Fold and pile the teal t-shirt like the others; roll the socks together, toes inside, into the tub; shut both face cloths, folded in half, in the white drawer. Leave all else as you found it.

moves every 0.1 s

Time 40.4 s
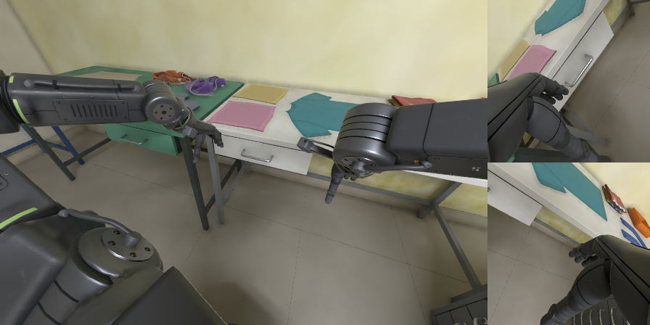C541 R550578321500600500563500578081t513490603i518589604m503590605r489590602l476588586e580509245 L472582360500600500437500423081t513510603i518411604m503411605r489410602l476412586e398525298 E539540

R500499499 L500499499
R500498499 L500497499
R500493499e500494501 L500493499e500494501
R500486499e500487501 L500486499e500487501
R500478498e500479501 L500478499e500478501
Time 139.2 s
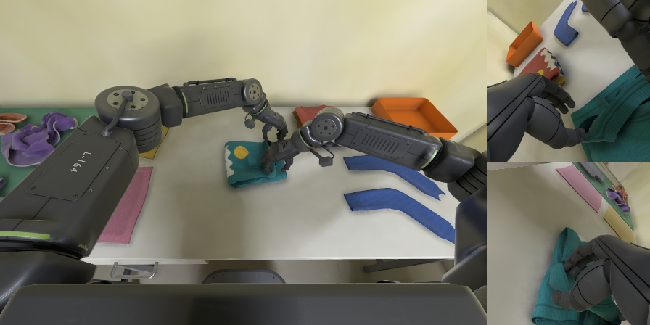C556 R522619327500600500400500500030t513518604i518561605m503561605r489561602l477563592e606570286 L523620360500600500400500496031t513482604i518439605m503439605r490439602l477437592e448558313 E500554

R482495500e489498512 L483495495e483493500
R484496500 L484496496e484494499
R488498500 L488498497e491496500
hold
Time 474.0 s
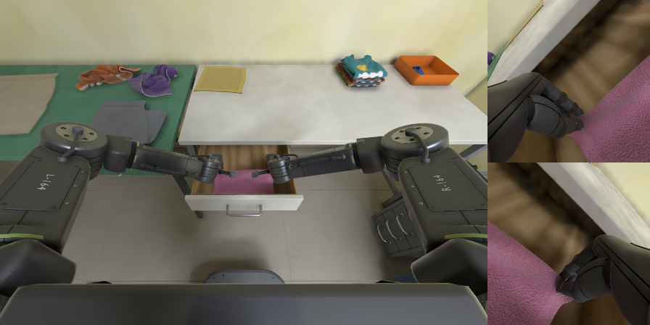C556 R523659353500600507501493600002t512530605i516544606m502543606r489538602l477539592e581572304 L473659353500600507500507400001t515471606i523459605m503456606r490461603l477460592e416571305 E500554

R500506512 L500506513
R500505511 L500505511499500500500
R500504511500500500500e490501504 L500504510
R500503510499500500500 L500503510
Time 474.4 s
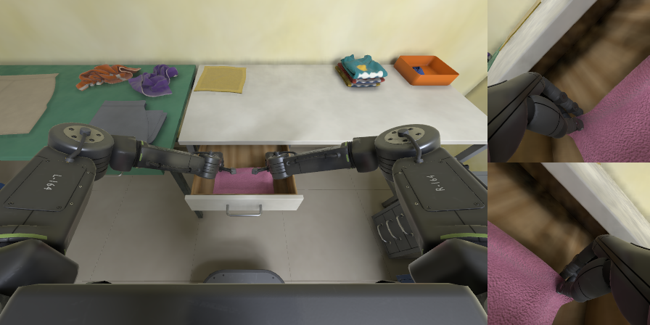C556 R523661357500600506501494600002t512530605i516544606m502543606r489538602l477539592e579573305 L473661357500600506500506400001t515471606i523459605m503456606r490461603l477460592e418572306 E500554

R500502510 L500503510
R500502509 L500503509500500500500
R500502508 L500502507
L500501505
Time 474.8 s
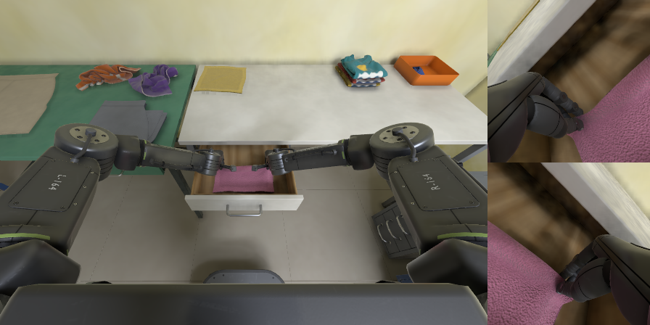C556 R523662360500600505501495600002t512530605i516544606m502543606r489538602l477539592e576573305 L473662360500600506500506400001t515471606i523459605m503456606r490461603l477460592e420573306 E500554

hold
L500499500
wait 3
L500499499499500500500
L499500499
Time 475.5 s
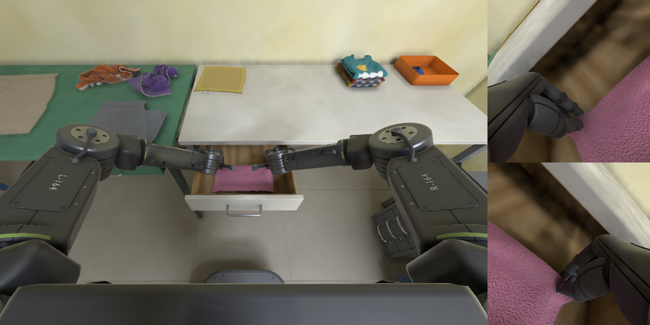C556 R523662361500600506501494600002t512530605i516544606m502543606r489538602l477539592e576573306 L473662361500600506500506400001t515471606i523459605m503456606r490461603l477460592e420573306 E500554

hold
hold
hold
Rl500501500 L500499499501500500500
R500500499501500500500t502513495i501495498m501499498r500506501l499505501 L500499499502500500500t499485495i495505498m501501498r499495500l499495501
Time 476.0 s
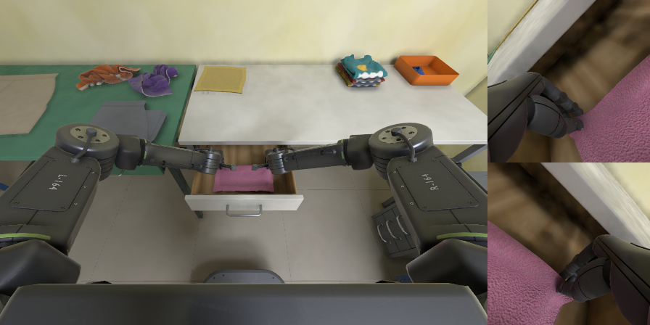C556 R523662361500600506501494600002t512530605i516544606m502543606r489538602l477539592e576573306 L473662361500600505500505400001t515471606i523459605m503456606r490461603l477460592e420573306 E500554

R500500499503500500500t501498499i501508500m501510500r499514501l498514501 L500500499503500500500t498501498i495491500m500490499r499486501l497483502e503501501
R500500499504500500500t501488499i501516500m501516500r500522500l499524500 L500500499504500500500t498511499i496479501m501487499r499479500l500478500
R500500498504500500500t500485500i500518499m501514499r500519499l500520500 L500500499504500500500t499514499m500484499r500484500
R500500498504500500500m500512499r501512499l502511499 L500499498504500500500t500513500i498484499m500488500r501492499
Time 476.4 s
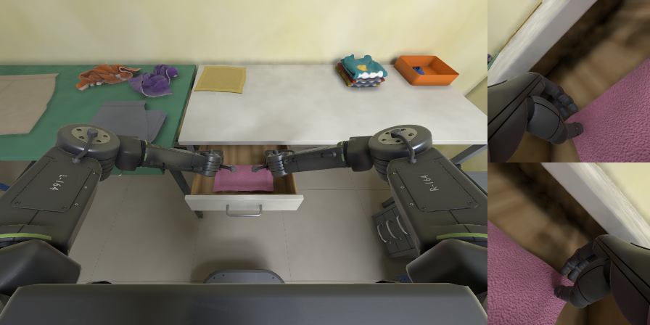C556 R523662361500600509501491600023t513522604i517557606m503557605r489557603l475560593e576574305 L473662361500600509500509400022t513478604i518443606m503444605r489443603l476441593e420573306 E500554

R500499498504500500500t500494500i500506499r501506499l502505499 L500499498504500500500t500506500i499494499m500494500r501494499l501495499
R500498499505500500500t500499500i500501500m500503500 L500498498505500500500i500499499
R500496499505500500500r500501500 L500496498506500500500
R500493499506500500500 L500493498506500500500l500499500
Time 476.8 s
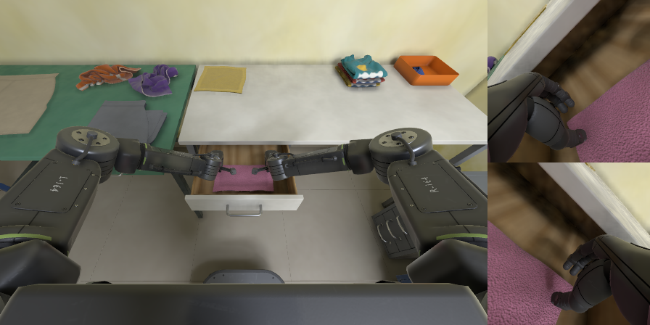C556 R523662361500599514501486599034t513516604i517563605m503563605r490563602l477565592e577575304 L473662361500599514499514401034t513484604i518437605m503438605r490437602l477436592e419575305 E500554

R500491498506500500500 L500491498506500500500
R500489497505500500500 L500489498505500500500
R501486496504500500500 L499486497504500500500
R500483495504500500500 L500483496504500500500
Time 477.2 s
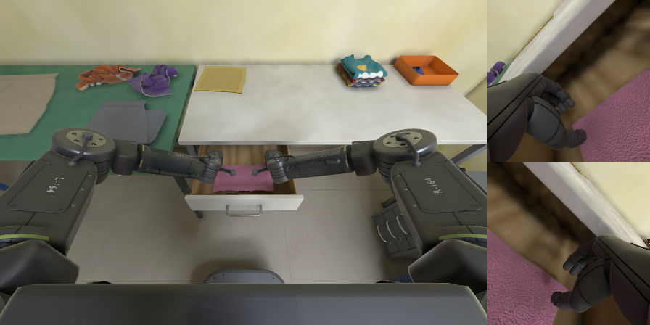C556 R523659360500598520500480598034t513516604i517562605m504563605r489563602l477565592e579575304 L473659360500598520499520402034t513484604i518438605m503438605r490437602l477436592e418574305 E500554

R500480495e506489501 L500480495
R500477494503500500500e506487501 L500478494503500500500e493488501
R500476495503500500500e507485501 L500476495e493485501
R500475496 L500474496502500500500e494486501
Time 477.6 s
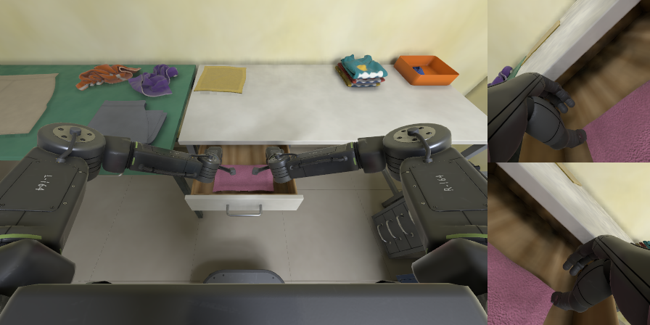C556 R524652359500597523501477597034t513516604i517562605m504563605r489563602l477565592e582571304 L473652359500597523500523403034t513484604i518438605m503438605r490437602l477436592e415571305 E500554

R500474498502500500500 L500473497502500500500e493486500
R499472499502500500500 L499472498502500500500e493485500
R499471499 L499472499502500500500e493484500
R499470499502500500500 L499471499502500500500e492484499
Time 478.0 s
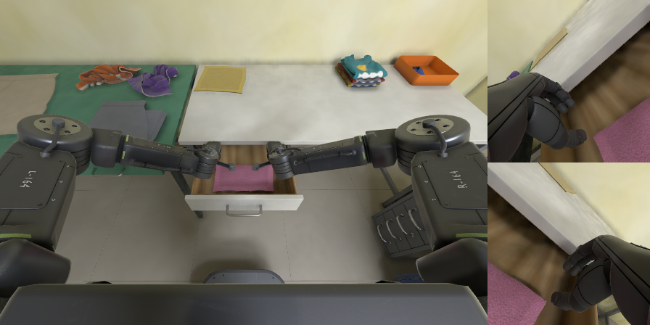C556 R523643359500597525501475597034t513516604i517562605m504563605r489563602l477565592e584566304 L473643359500597525500525403034t513484604i518438605m503438605r490437602l477436592e412565305 E500554

R499469499 L499469499e492481499
R498469498 L498468499
R498468499501500500500 L498467499501500500500
R498469499 L498469499
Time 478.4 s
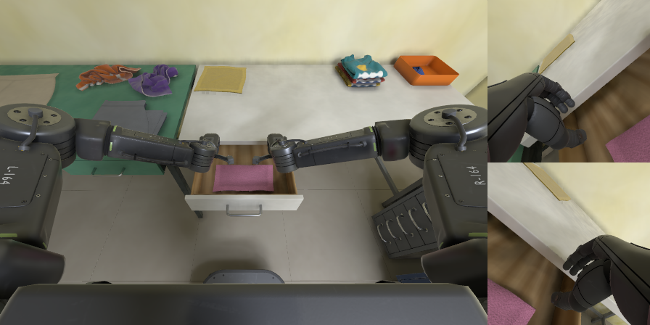C556 R523633358500596527501473596034t513516604i517562605m504563605r489563602l477565592e586560304 L472633359500596527500527404034t513484604i518438605m503438605r490437602l477436592e409559304 E500554

R498477499 L499478499501500500500
L499487499
R500495499
hold
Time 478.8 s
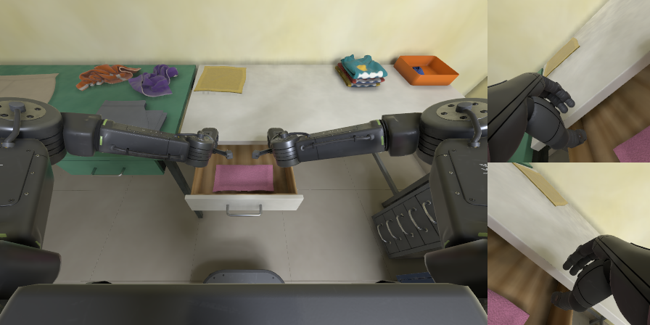C556 R522627359500596527501473596034t513516604i517562605m504563605r489563602l477565592e587557303 L472627359500596527500527404034t513484604i518438605m503438605r490437602l477436592e407557303 E500554

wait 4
R500499500
hold
hold
hold
R498495503t500497500i500503500m500502500r500503500l500502500 L498495504t500502500i500497500m500497500r500497500l500497500
R495491508499500500500 L495491509499501500500
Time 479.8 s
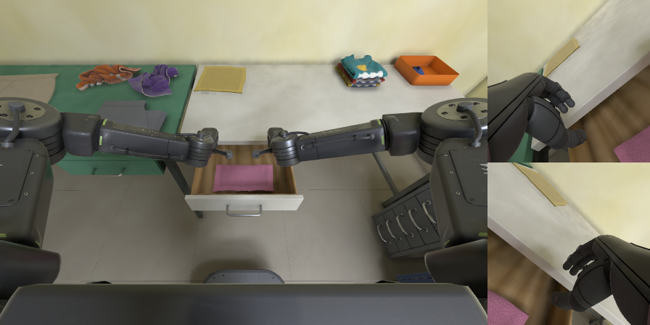C556 R522627359500596527501473596034t513516604i517563605m504563605r489563602l477565592e587557303 L472627359500596527500527404034t513484604i518437605m503437605r490437602l477435592e407556303 E500554

R493486513498501500500i500502500r500502500e489489506 L492486515498501500500t500502500i500498500r500498500e498486500
R491483516497501500500t500499500 L490483519497501500500
R489480519496501500500 L488480522496501500500
R487478521496501500500 L487479525496501500500
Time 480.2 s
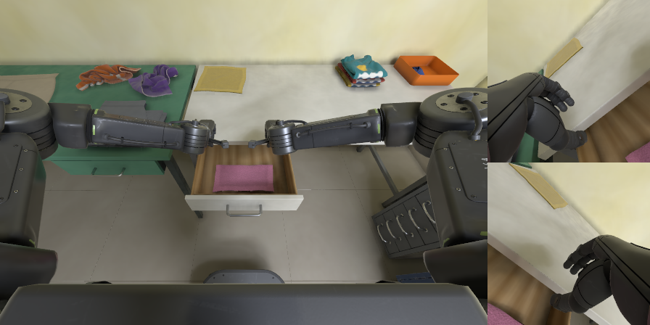C556 R520623363500597525501475597039t512514604i517565605m503564605r489565602l477567592e584554305 L470623364500597525498525403038t513486604i518435605m503435605r490435602l477433592e406552303 E500554

R486477524496502500500 L486477528495501500500
R485477526496502500500 L485478530495502500500
R484479528495502500500 L483479532495502500500e504484501
R483481529494502500500 L482481533495502500500e508484503
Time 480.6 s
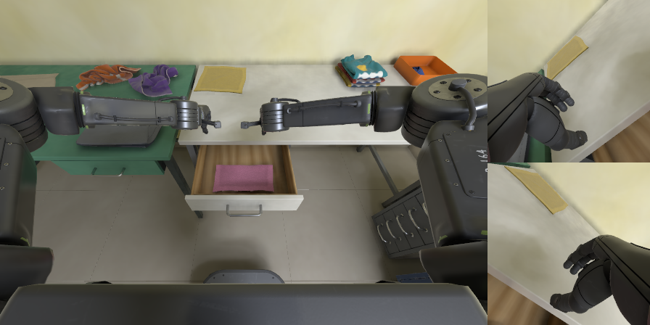C556 R515615372501598519504481598039t512514604i517565605m503565605r489565602l477567592e578550308 L464616374501598518496518402039t513486604i518435605m503435605r490435602l477433592e406547302 E500554

R482484529494502501500e468494510 L482484534494502500500
R482487530494502501500e466496509 L482486534494502500500
R482490529494502501500 L482489533494502501500
R483492528495502500500 L482491531495502501500
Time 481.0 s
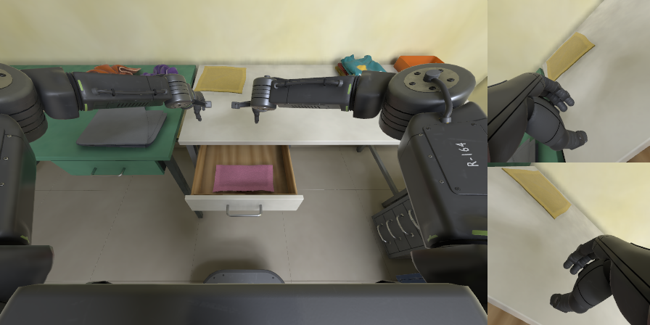C556 R509611382501599511506489599039t512514604i517565605m503565605r489565602l477567592e567548311 L458612386501599511494511401039t513486604i518435605m503435605r490435602l477433592e410543304 E500554

R483493525495501500500 L484493529495502500500
R485495523496501501500 L486494526496501500500
R487496520496501501500 L488496522496501500500
R490497516497501501500 L490496518497501501500
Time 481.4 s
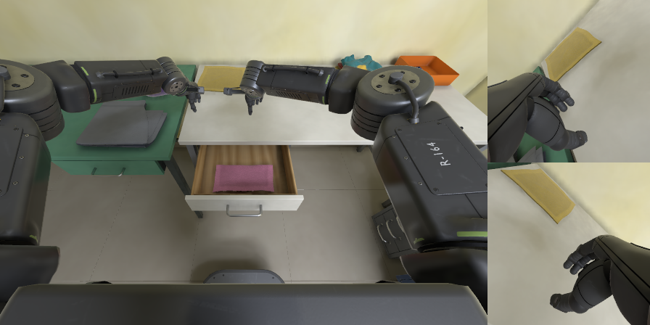C556 R504610390500600505507495600039t512514604i517565605m503565605r489565602l477567592e556550312 L453610395501600505492505400039t513486604i518435605m503435605r490435602l477433592e415544306 E500554

R494498510498501500500 L494498511
R497498504
L499499500500500500500
hold
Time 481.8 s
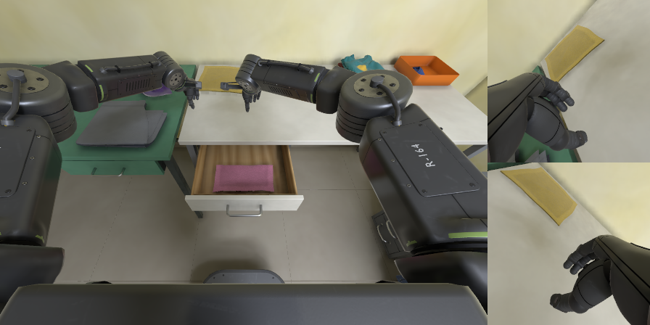C556 R502609393500600503508497600039t512514604i517565605m503565605r489565602l477567592e551552313 L452609398500600503492503400039t513486604i518435605m503435605r490435602l477433592e417546307 E500554

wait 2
L501499499
hold
R502499498
hold
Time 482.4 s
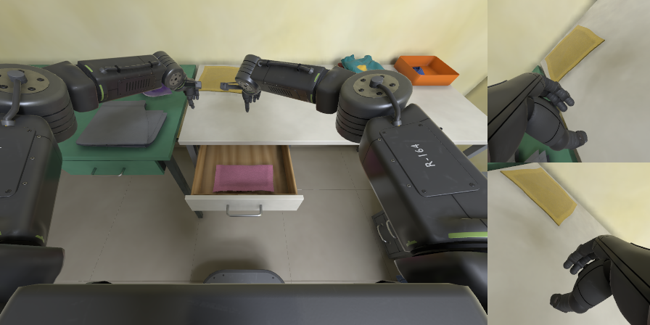C556 R502609393500600503508497600039t512514604i517565605m503565605r489565602l477567592e551552313 L451609398501600503492503400039t513486604i518435605m503435605r490435602l477433592e417546307 E500554

hold
hold
R501500498 L500500498
R501504498e497505500 L500504498e503505501
R501513498e497513500 L501512498e503514501
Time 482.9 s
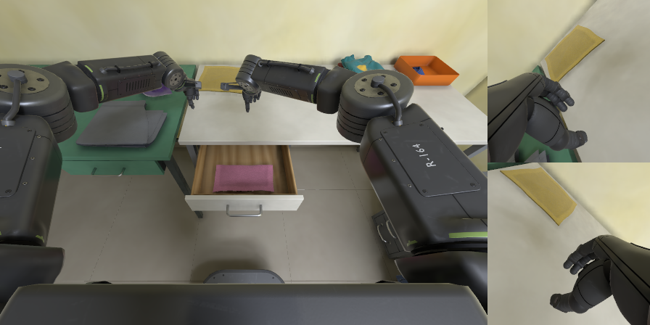C556 R502609393500600503508497600039t512514604i517565605m503565605r489565602l477567592e552551313 L451610398501600503492503400039t513486604i518435605m503435605r490435602l477433592e417546307 E500554

R501522499e497523500 L501522498e503524501
R500529499e497530500 L501529499e503531501
R500532499e497533500 L500532499e503534502
R500530499e498532500 L500530499e503532501
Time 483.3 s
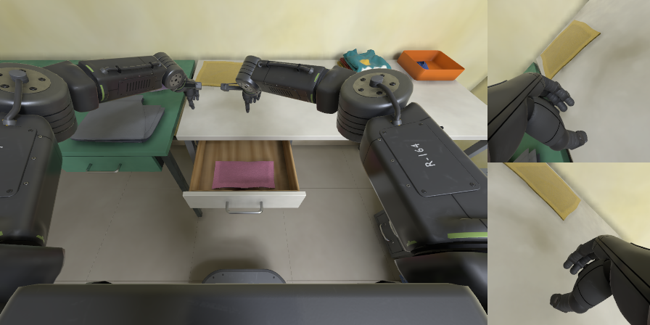C556 R502610393500600503508497600039t512514604i517565605m503565605r489565602l477567592e551551313 L451610398501600503492503400039t513486604i518435605m503435605r490435602l477433592e417546307 E500554

R501523498e499528500 L501523498e502528501
R501513498 L501513498
hold
hold
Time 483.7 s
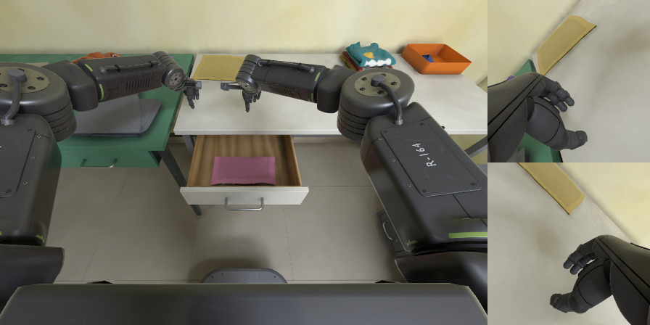C556 R502609393500600503508497600039t512514604i517565605m503565605r489565602l477567592e551551313 L451609398501600503492503400039t513486604i518435605m503435605r490435602l477433592e417546307 E500554

hold
hold
hold
B503500500
B509501500
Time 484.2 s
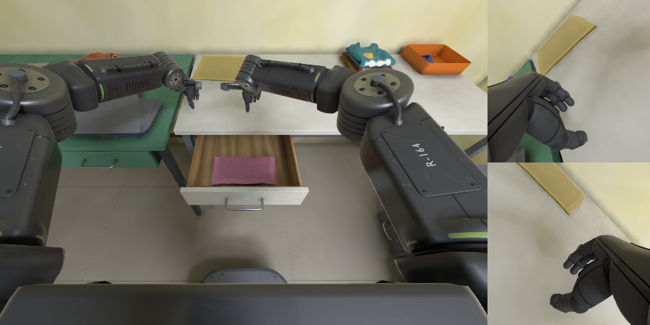C556 R502609393500600503508497600039t512514604i517565605m503565605r489565602l477567592e551551313 L451609398501600504492504400039t513486604i518435605m503435605r490435602l477433592e417546308 E500554

B516501500
B523502500
B529502500
B535503500
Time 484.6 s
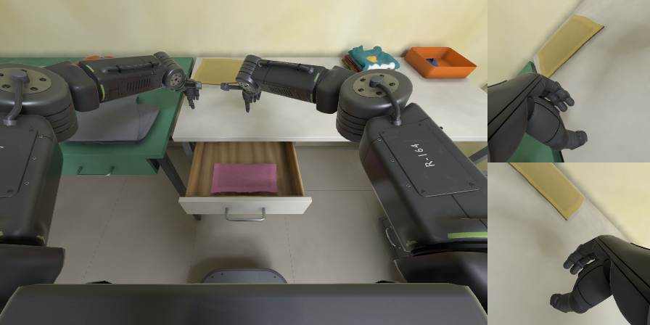C556 R502609393500600503508497600039t512514604i517565605m503565605r489565602l477567592e551551311 L451610398501600503492503400039t513486604i518435605m503435605r490435602l477433592e418546306 E500554

B541503500
B546504500
B549504500
B552505500
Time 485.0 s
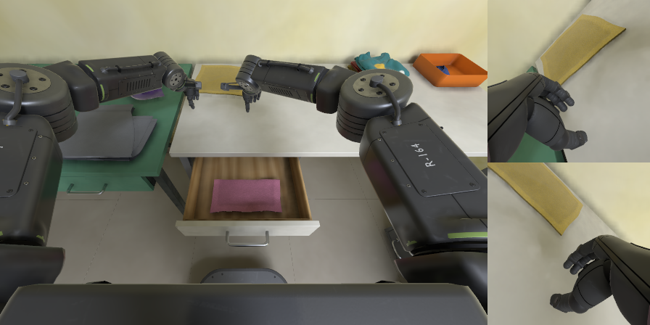C556 R502610393500600503508497600039t512514604i517565605m503565605r489565602l477567592e551551310 L451610398501600503492503400039t513486604i518435605m503435605r490435602l477433592e418546305 E500554

B555505500
B556504500
B556504500
B556504500
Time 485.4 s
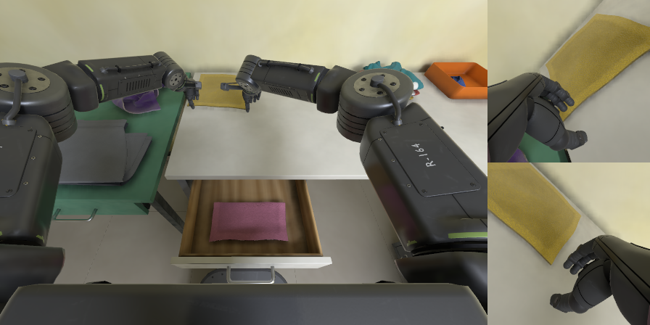C556 R502610393500600503508497600039t512514604i517565605m503565605r489565602l477567592e551551310 L451610398500600503492503400039t513486604i518435605m503435605r490435602l477433592e417546304 E500554

B555505500
B553504500
B550504500
B546504500
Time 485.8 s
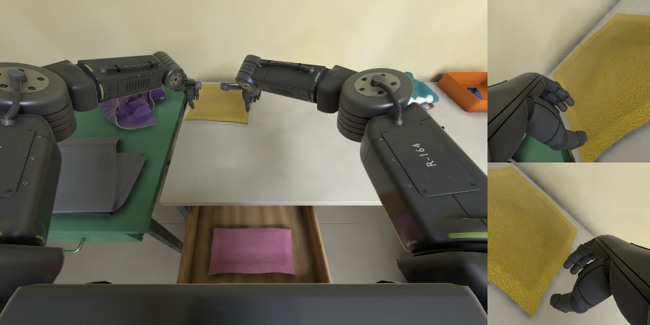C556 R502610393500600503508497600039t512514604i517565605m503565605r489565602l477567592e552551312 L451610398501600503492503400039t513486604i518435605m503435605r490435602l477433592e417546307 E500554

B541504500
B535503500
B530502500
B524502500
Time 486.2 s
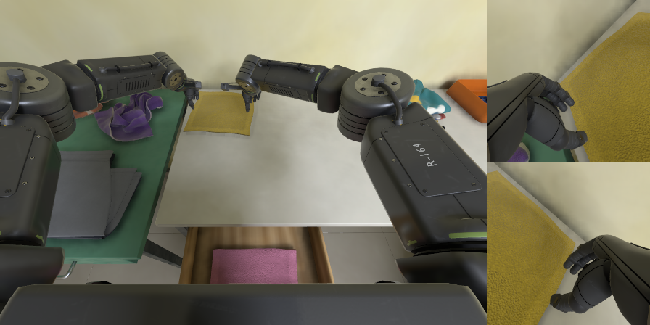C556 R502609393500600503508497600039t512514604i517565605m503565605r489565602l477567592e552551311 L451610398501600503492503400039t513486604i518435605m503435605r490435602l477433592e417546306 E500554

B517501500
B509501500
hold
hold
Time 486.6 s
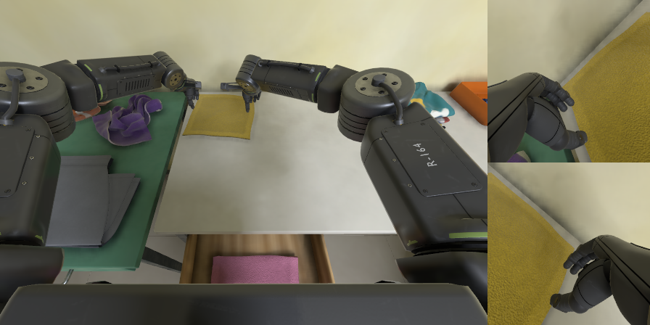C556 R502609393500600503508497600039t512514604i517565605m503565605r489565602l477567592e552551312 L451609398501600503492503400039t513486604i518435605m503435605r490435602l477433592e417546307 E500554

hold
hold
hold
hold
